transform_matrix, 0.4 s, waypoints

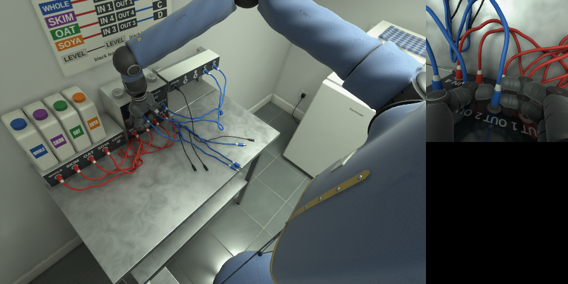R 850 -88 97, 9 -19 -98, 4 98 -18, 8, tips 0 -15 157, 15 14 159, -15 15 159. Base. Camera 244 391 898, 31 -55 -77, -80 -59 10
matrix: -0.995 0.037 0.090 0.850 0.020 0.982 -0.186 -0.088 -0.096 -0.183 -0.978 0.097; gripper: 0.008; thumb: 0.000 -0.015 0.157; index: 0.015 0.014 0.159; middle: -0.015 0.015 0.159
base: 0.000 0.000 0.000

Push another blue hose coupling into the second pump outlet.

matrix: -0.995 0.036 0.091 0.856 0.019 0.982 -0.186 -0.088 -0.096 -0.183 -0.978 0.098; gripper: 0.000; thumb: 0.000 -0.004 0.151; index: 0.015 0.005 0.155; middle: -0.015 0.005 0.155
